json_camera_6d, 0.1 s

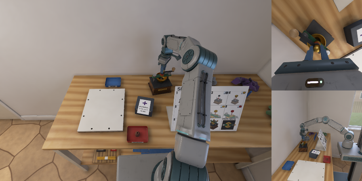R 197 -147 942, 0 66 75, -55 63 -55, 23. Base. Head -3 49. Camera 801, 0 -66 -75
{"arm": {"position": [0.197, -0.147, 0.942], "rotation": [0.833, 0.417, -0.365, -0.554, 0.626, -0.550], "gripper": 0.023}, "base": [0.000, 0.000, 0.000], "head": [-0.050, 0.849]}

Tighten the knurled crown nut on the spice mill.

{"arm": {"position": [0.197, -0.148, 0.943], "rotation": [0.416, 0.684, -0.600, -0.909, 0.313, -0.274], "gripper": 0.000}, "base": [0.000, 0.000, 0.001], "head": [-0.051, 0.849]}
